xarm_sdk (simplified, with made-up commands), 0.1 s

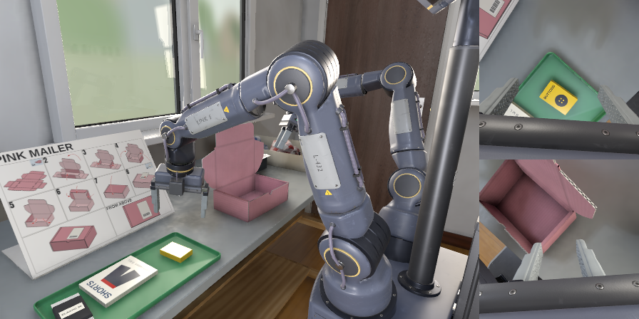R 521 -175 187, 18 45 -87, 77 -62 -17, 46. L 463 326 109, 22 -10 -97, -74 -67 -10, 110. Base. Camera -133 734 447, 66 -70 -28, -72 -69 1
right.set_servo_cartesian([520.6, -174.8, 186.7, -169.3, -27.2, 46.3])
right.set_gripper_position(355)
left.set_servo_cartesian([463.4, 326.3, 108.7, -174.1, -12.9, -49.1])
left.set_gripper_position(849)
base.move(0.0, 0.0, 0.0)

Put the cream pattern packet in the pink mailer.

right.set_servo_cartesian([542.2, -177.9, 214.4, -167.3, -40.5, 57.8])
left.set_servo_cartesian([457.7, 387.9, 100.2, -175.2, -7.3, -61.9])
base.move(0.0, 0.1, 0.0)
